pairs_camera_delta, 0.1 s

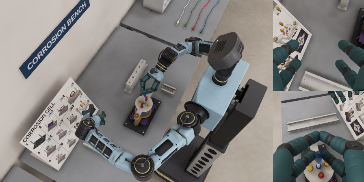R 42 -2 1367, -57 81 17, -74 -59 32, 0, tips 19 -3 130, 19 6 130, -19 11 131, -19 -11 131. L -215 127 1372, 6 -20 98, 99 12 -4, 59, tips 19 38 131, 19 -38 131, -19 -38 131, -19 37 131. Base. Camera 2329, 3 -50 -87

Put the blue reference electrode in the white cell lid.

R: position x=+0 y=+2 z=+5 thumb thumb_x=+0 thumb_y=+23 thumb_z=-15 index index_x=+0 index_y=-35 index_z=-27 middle middle_x=+0 middle_y=-37 middle_z=-27 ring ring_x=+0 ring_y=+37 ring_z=-27 | L: position x=+0 y=+0 z=+0 grip=+1 thumb thumb_x=+0 thumb_y=+0 thumb_z=+0 index index_x=+0 index_y=+0 index_z=+0 middle middle_x=+0 middle_y=-1 middle_z=+0 ring ring_x=+0 ring_y=+0 ring_z=+0 | base forward=+0 left=+0 turn_left=+0.0
